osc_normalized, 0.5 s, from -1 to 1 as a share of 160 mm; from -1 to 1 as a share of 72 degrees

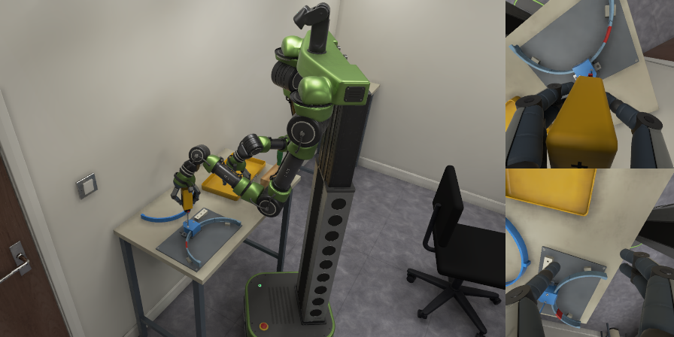R 304 -120 1015, 0 0 -100, -98 19 0, 87, tips 0 -53 146, 12 52 146, -12 52 146. L 521 45 1049, -1 -3 -100, 94 33 -2, 35, tips 0 24 143, 12 -28 146, -12 -28 146. Base. Camera 365 1376 2132, -8 -82 -57, -100 7 4

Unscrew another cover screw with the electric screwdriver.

[0.000, 0.000, 0.000, 0.000, 0.000, 0.000, -0.39, 0.000, 0.000, 0.000, 0.000, 0.000, 0.000, 0.000, 0.000, 0.000, 0.001, -0.002, 0.006, 0.000, 0.000, 0.000, 0.68, 0.000, 0.000, 0.000, 0.000, 0.000, 0.000, 0.000, 0.000, 0.000, 0.000, 0.000, 0.000]
